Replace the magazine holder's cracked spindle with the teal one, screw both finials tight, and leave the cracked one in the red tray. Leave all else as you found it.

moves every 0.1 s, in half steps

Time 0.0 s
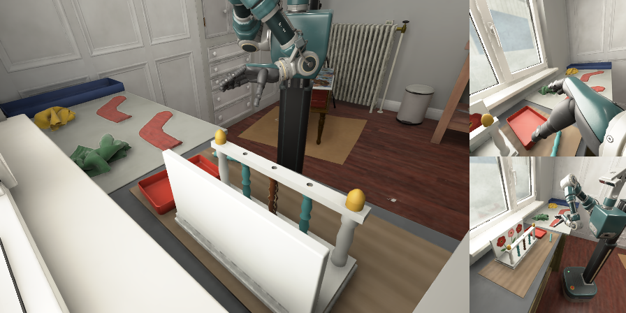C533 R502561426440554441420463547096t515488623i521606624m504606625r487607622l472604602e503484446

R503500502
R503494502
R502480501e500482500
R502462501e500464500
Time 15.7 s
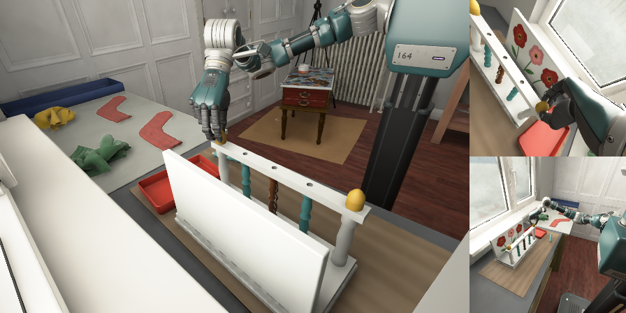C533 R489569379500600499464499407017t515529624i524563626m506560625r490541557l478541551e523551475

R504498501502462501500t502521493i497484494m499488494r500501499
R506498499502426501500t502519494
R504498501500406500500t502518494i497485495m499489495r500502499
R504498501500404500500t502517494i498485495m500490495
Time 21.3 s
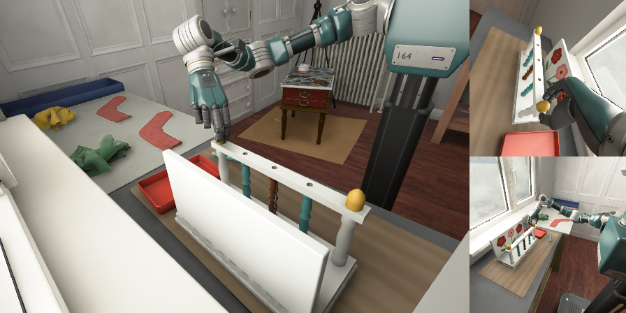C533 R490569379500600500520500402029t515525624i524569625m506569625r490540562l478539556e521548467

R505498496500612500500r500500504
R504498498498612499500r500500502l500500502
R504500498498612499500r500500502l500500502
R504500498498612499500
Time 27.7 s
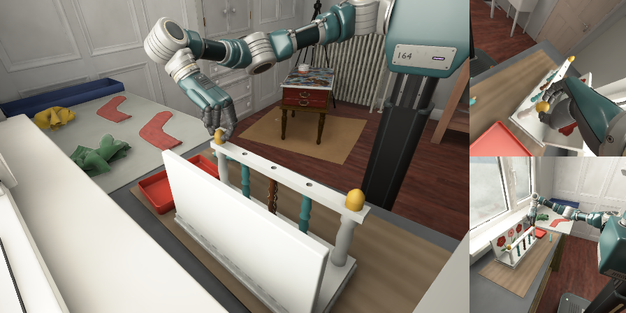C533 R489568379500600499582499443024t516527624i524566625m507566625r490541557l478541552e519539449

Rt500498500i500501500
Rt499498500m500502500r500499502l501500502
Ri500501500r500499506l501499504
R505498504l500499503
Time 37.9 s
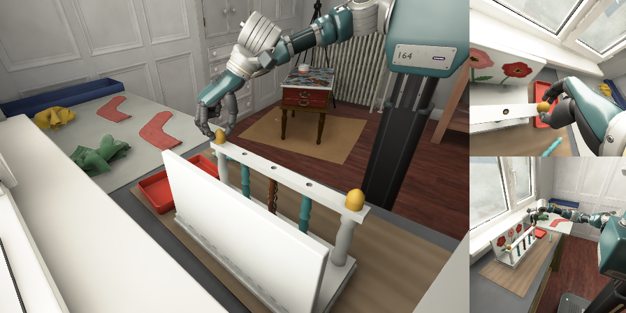C533 R490569379500600499403499477023t514527625i524565625m506566625r490540566l479539560e521548464

R502500501503502500500t503519494i499493498m499493497
R500498503503486500500r500500497l501501497
R500496500503448500500t501517495i499494499m500493498r500500497l501500498
R499494502500412500500r500500497l500500498
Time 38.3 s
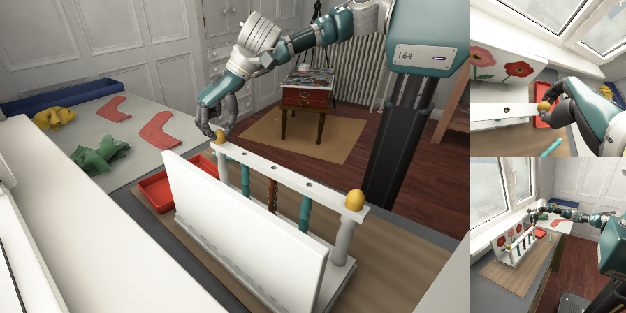C533 R490569379500600500406500467018t516530624i524563624m506564624r490540562l479540556e521547466

R500494503500392500500i499494498r500500497l500500498
R502492501499388502500t500518494r500500497l500500498
R500492500499390502500t499518494i499492498m499492497l500501498
R500490500497392500500r500501498l500501498
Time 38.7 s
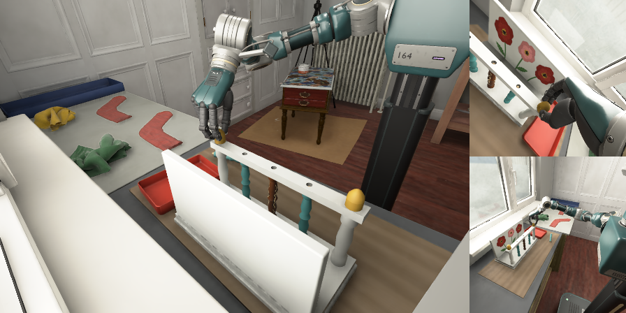C533 R490569379500600501454501411018t516531624i524563624m506564624r491540559l479540553e521544477

R500490500497394500500
R498490499497394500500
R498490499497392500500t499519494r499501499l500501499
R498490499497388500500
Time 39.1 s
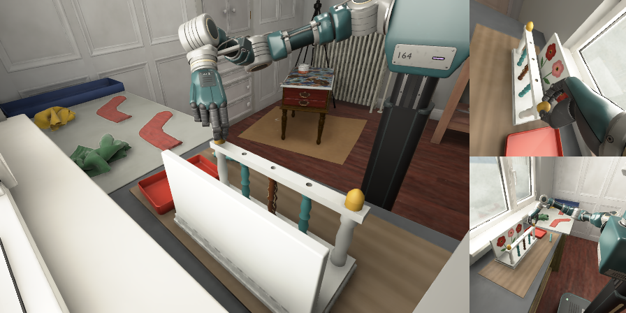C533 R489568379500600501526501403018t516531624i524563625m506564624r490541557l478541552e520543469

R501492498497386500500
R502492497497392500500t498518494i499491497r500501499
R504490498497426500500
hold
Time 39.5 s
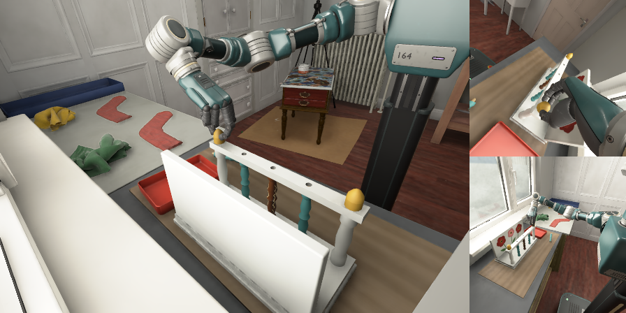C533 R489568379500600500581500441018t516531624i524563625m506564624r490542556l478542551e519538450

R504492498498492499500
hold
R505492496
hold
hold
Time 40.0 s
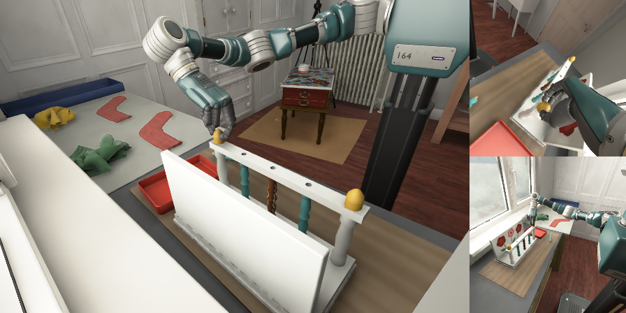C533 R489568379500600500583500444018t515531624i524563625m506564625r490542556l478542551e519538449

R504496498497500500500
R502498497497502500500t499515495i499494498m500493497r500501500
R502500497t499506498i499498499m500497499
Rt500499500i500501500m500501500r500499500
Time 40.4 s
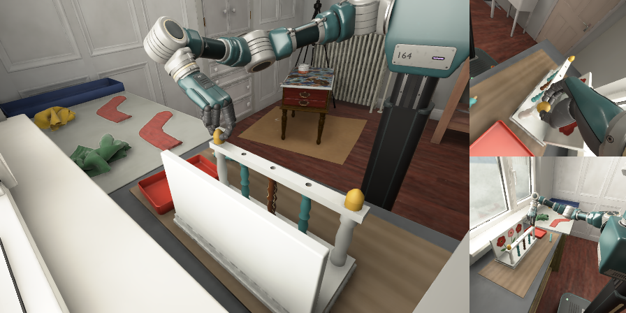C533 R489568379500600499582500443019t515530624i524563625m506565625r490543556l478542551e519538449

R502498497500500500500t500499500i500501500m500501500r500499500
R502498497500506500500t500499500i500502500m500502500
R503500500500538500500t499498500i500502500m500502500e499512544
R503498502500578500500t499497500i500503500m500503500
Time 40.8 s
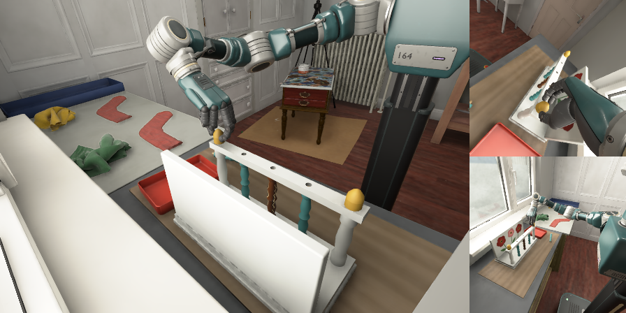C533 R488568378500600500571500429024t515527624i524566625m506567625r490542556l478542551e518539452

R505498504500602500500i500502500m500501500
R506498502498608499500t500498500r500500501l500500501
R506498499498608499500i500501500m500501500r500500503l501498503
R506498499498608499500t500499500r500499504l501498505
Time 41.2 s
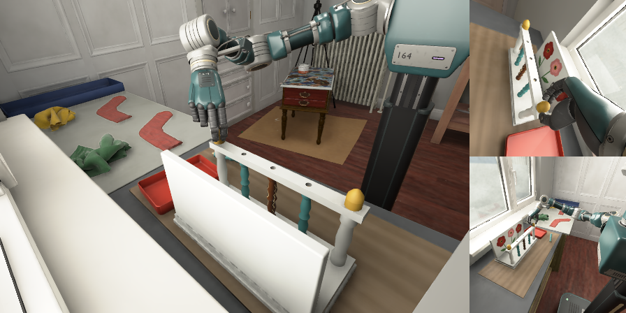C533 R489569379500600500503500400028t515525624i524568625m506568625r490541558l479540553e520543472

R506498499500608500500i500501500r500499507l500499504e510512540
R504500498500608500500l500499502
R503500500498608499500r500500504l500500502
R503500500498610499500t500501500r500500503l501499504
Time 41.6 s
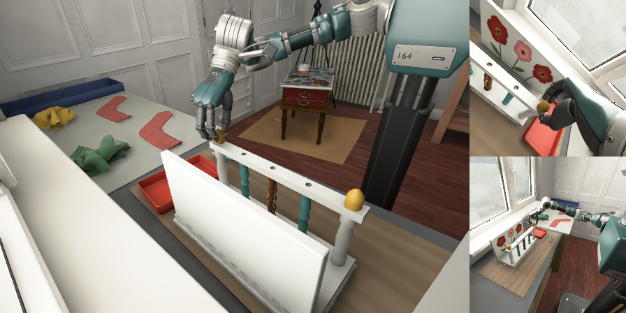C533 R489569379500600500441500419029t515525624i524568625m506569625r490540564l478539557e521545476

R503500500501612498500t500506500i499495500m500494500
R502500497501612498500t500510500i499490500m500489500
R501498498500580500500t500503499i499500500m500499500r500500499l500501500
R503500500502536501500t502510497i499499499m500499498r500500497l500501498
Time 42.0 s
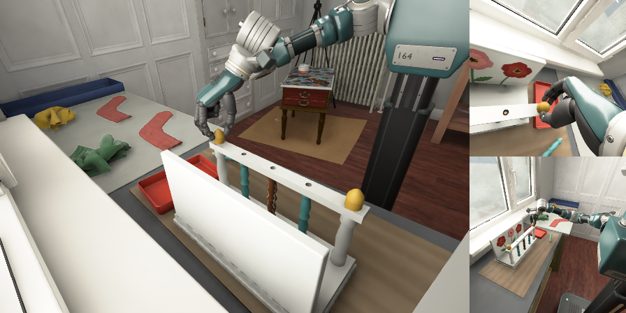C533 R489569378500600499402499480022t514528624i523565625m506565625r490540566l479539560e521549464

Rt504518494i499496498m500495497
R502500501501498498500t504519494i499493498m500493497r500500497l501500497
R502498501501466498500i499492498m500492498r500500497
R500496500503424500500i499492498r500500497l501500498
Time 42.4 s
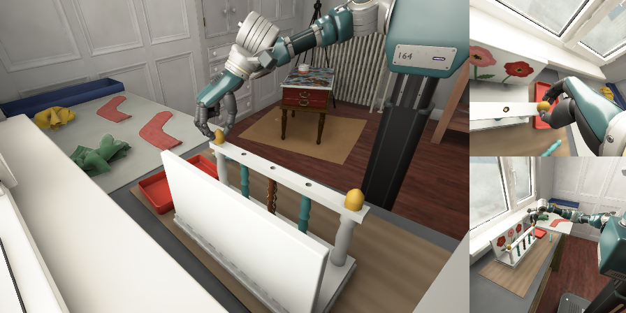C533 R489569379500600500406500466019t515531624i523564625m506564624r490540562l479540556e521548465

R502494501502398501500r500500497l500500498
R503492500500390500500t501518494r500500497l500500498
R503492500498388499500t501519494i499491498l500500498
R503490500497388500500m499492497r500501497l500501498
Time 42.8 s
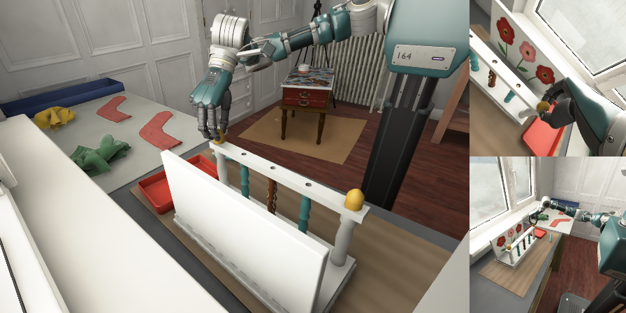C533 R489569379500600501457501410018t516531624i523564625m506564625r491540559l479540554e521545476

R503490500497390500500
R503490500497390500500
R501492498497388500500t500519494i499490497m500491497r499501499l500501498
R503492500497388500500
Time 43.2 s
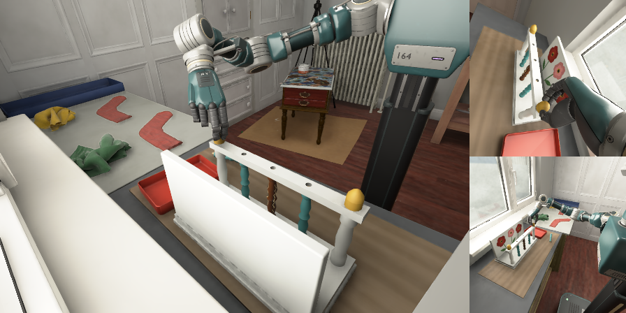C533 R489568379500600500523500403018t516531624i524564625m505563625r490541557l479541552e520544469

R503492500499388502500
R504492498499390502500r500502499
R504492498499420502500
R506492499500462500500
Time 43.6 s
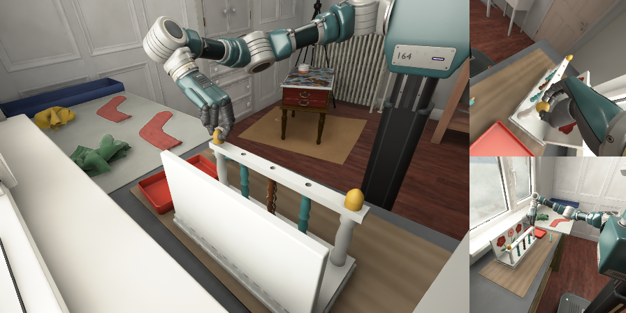C533 R488568379501600498582499443018t516531624i524564625m506563625r490543556l478541551e519538450

R506492502502490501500
hold
hold
R504496501502502501500
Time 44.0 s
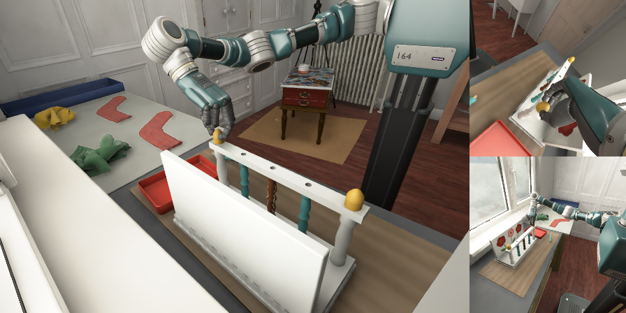C533 R488568379500600499583499445018t515531624i524564625m506563625r490543556l478541551e519538448

R503500500500504500500t500515495i499493498m500494497
Rt500505499i499498499m500498499
R503500500t500499500i500501500m500501500
Rt500499500i500501500m500501500
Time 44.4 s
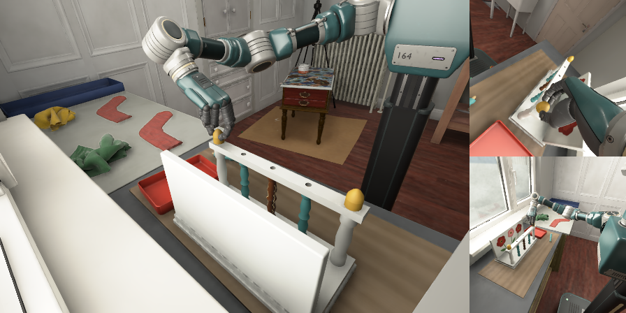C533 R488568379501600499582499443021t515529625i524565625m506564625r490543556l478541551e519538448

R504500501502508501500t500498500i500502500m500502500
R504500501502544501500t500498500i500502500m500502500
R503500502502582501500t500496500i500504500m500505500r500499501l500499501e501530586
R504498505500604500500t500496500i500503500r500499502l501497503
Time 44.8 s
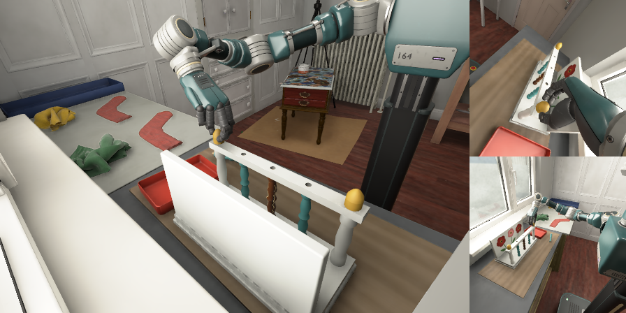C533 R488568378500600500563500422026t515526625i524567625m506567625r490543556l478541551e519541457

R505498504500608500500t500497500r500498506l500498505
R504500501500608500500t500499500r500499504
R504500498498608499500r500497504l500500502
R506498499498608499500t500501500r500498503l500501503
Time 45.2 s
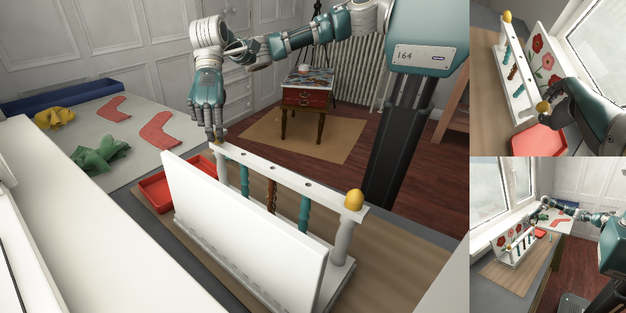C533 R489569379500600500491500400031t515523625i524569625m506569625r490541561l478539556e521545474

R506498499498606499500r500499503
R506500499500608500500r500500502
R503500500500612500500t500502500i500499500m501498500r500501503l501499502
R501500498500612500500t500508500i500493500m501493500r500501502
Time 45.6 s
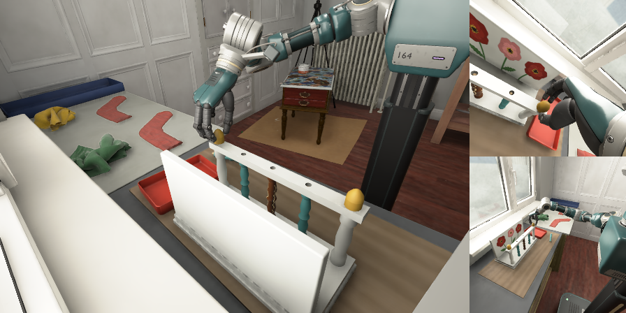C533 R489569379500600500419500442028t515525625i524569625m506568625r490540565l479539559e521546474

R501498498500610500500t500506500m500494500
R503500500501576498500t500508498i499497499m500497499r500500499
Rt502514495i499496498m499496497r500500497l500500498
Rt503521493i498493497m500492496l501500497
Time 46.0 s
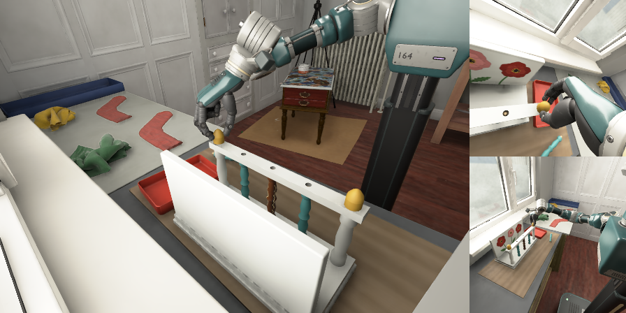C533 R489569379500600499402500481020t514530624i524564625m506564624r490540564l479539558e521548463

R502498501500496500500t503519494r500500497
R500496500502462501500i499492498r500500497l501501497
R502494501502420501500r500500497e497482563
R502492501500396500500t503519494r500500497l500500498
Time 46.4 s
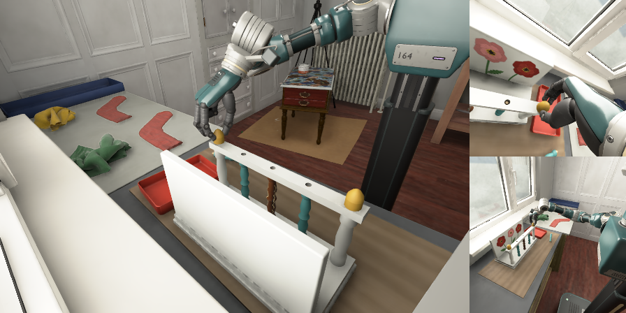C533 R489569379500600500415500448019t515530624i524564625m507564624r491540561l479540555e521547469

R503492500500390500500r500500497l500500498
R503490500500390500500
R503490500497390500500t501519494i498491498m499492498r500501498l500501498
R502494501497392500500
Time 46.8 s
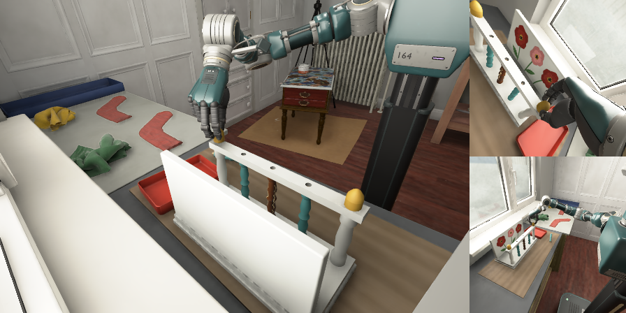C533 R489568379500600500475500403018t515531624i524565625m506564625r491540558l479540553e521544476

R500496500497392500500
R501496498498390499500m500491496r499501499l500501499
R501498498500388500500
R504500498499388502500
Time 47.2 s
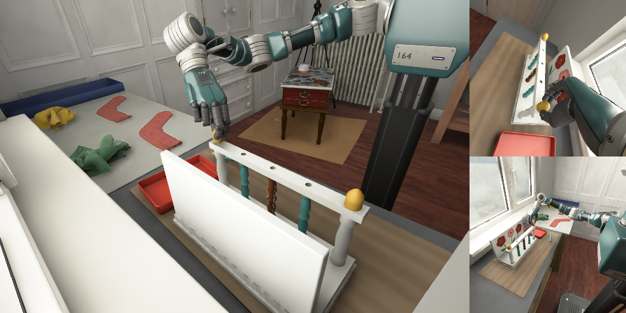C533 R488567379500600500550500413018t515531624i523565626m506564625r490541557l478541552e519542464

R504500498499390502500i499489496r500501499l500501499
R504498501499420502500
R504496501499462502500
hold
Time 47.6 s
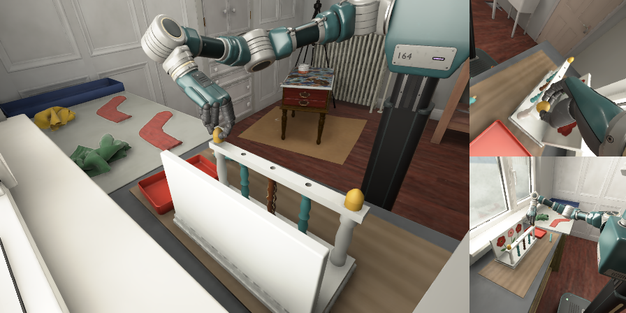C533 R488567379500600499583499445018t515531624i524564625m506564625r490542556l478542551e519537449

hold
hold
hold
hold
R509480504
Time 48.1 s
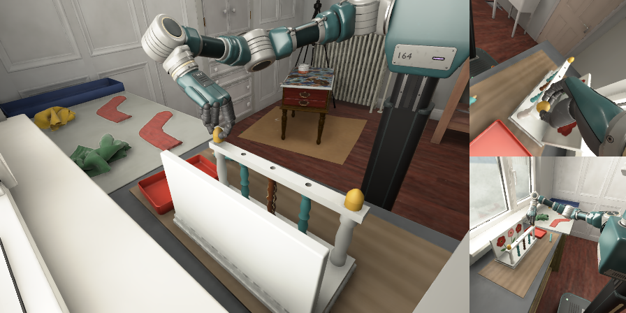C533 R488567379500600499583499444018t515531624i524564625m506564625r490542556l478542551e519537448

R522464511
R548472526
R574502541e501532576
R579540545503500500500e509542587
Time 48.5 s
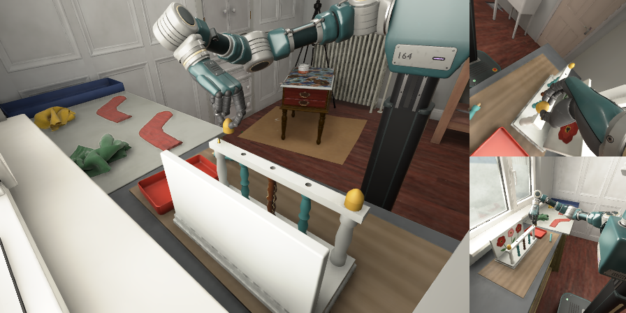C533 R495563382500600499583500445017t515532624i524564625m506563625r490542556l478542551e518540458

R571570539
R562590531
R557594528
R556592529500502500500
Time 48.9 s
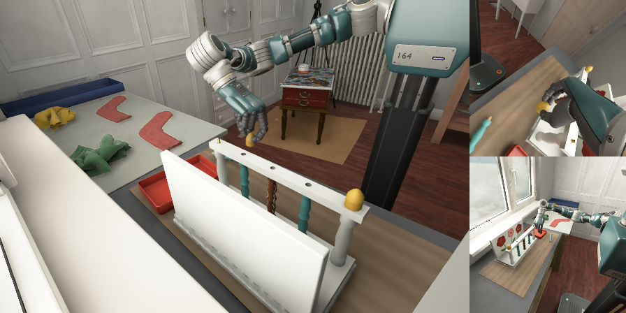C533 R510580391500600500583500445017t515532624i524564625m506563625r490542556l478542551e522549472

R556592529
R551596526
R540598520
R524590511
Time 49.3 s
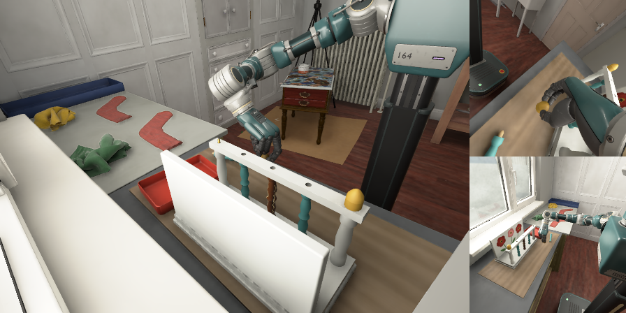C533 R520600396500600500583500444017t515532624i524564625m506563625r490542556l478542551e527556482

R510576503e512518504
R503554500
R502532501
R502514501
